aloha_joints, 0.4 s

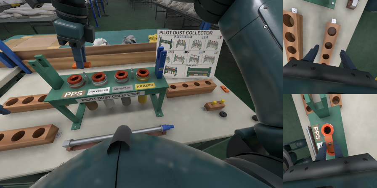R joints 121 -2 -97 70 -53 78 -18, 430 139 283, 0 27 -96, 100 -1 0, 23. L joints 119 95 -103 120 -84 105 -64, 316 430 164, 1 0 -100, -100 0 -1, 70. Torso joints 264. Base. Head -10 48. Camera 107 -13 450, 66 -11 -75, -17 -99 0
[2.083, 1.658, -1.802, 2.094, -1.470, 1.827, -1.118, 0.64, 2.107, -0.043, -1.691, 1.216, -0.933, 1.367, -0.320, 0.21, 0.264, 0.000, 0.000, 0.000, -0.167, 0.842]

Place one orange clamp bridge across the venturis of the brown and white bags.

[2.084, 1.658, -1.802, 2.094, -1.469, 1.827, -1.119, 0.64, 2.095, -0.048, -1.693, 1.231, -0.940, 1.346, -0.313, 0.16, 0.264, 0.000, 0.000, 0.000, -0.167, 0.842]
